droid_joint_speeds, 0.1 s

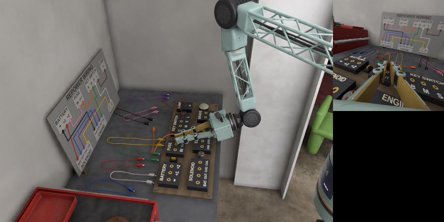R joints 45 81 123 -56 -87 -21, 695 -265 76, 93 25 -27, 26 -97 0, 13. Torso joints 332. Base. Camera 528 738 1027, 17 -77 -61, -98 -18 -6

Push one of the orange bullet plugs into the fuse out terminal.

[0.00, 0.04, -0.04, 0.00, 0.00, 0.00, 1.00, 0.000, 0.000, 0.000, 0.00]
